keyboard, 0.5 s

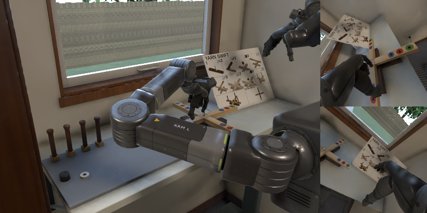R 479 223 1097, 0 100 0, -59 0 81, 96, tips 15 -12 123, 21 106 124, 4 106 125, -13 107 122, -28 104 102. L 142 412 940, -3 100 3, -62 1 -79, 40, tips 15 -8 119, 15 -84 117, 6 -43 74, -10 -40 66, -21 -39 60. Base. Camera 1406, 0 37 93, 100 1 0

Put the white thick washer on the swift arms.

L> a76 f13 s49 q21 x14 thumb 1 -6 -7 index 2 8 -5
